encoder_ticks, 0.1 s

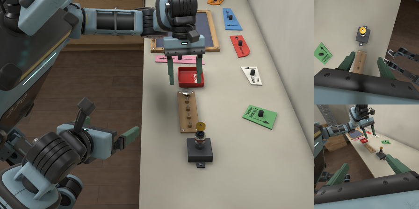R joints 75 44 -7 114 -66 84 -33, 465 -194 269, 9 93 -36, 100 -7 6, 110. L joints 107 35 -48 102 -95 105 -9, 541 155 193, 15 -30 -94, -93 -36 -3, 66. Torso joints 336. Base. Camera 810 -883 884, -26 77 -59, 95 32 -1
2904,2550,1965,3341,1298,3002,1675,110,3269,2443,1503,3203,962,3247,1951,66,336,0,0,2048

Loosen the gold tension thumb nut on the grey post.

2902,2550,1966,3341,1298,3001,1674,110,3387,2344,1345,3031,975,3240,1857,66,337,0,0,2048
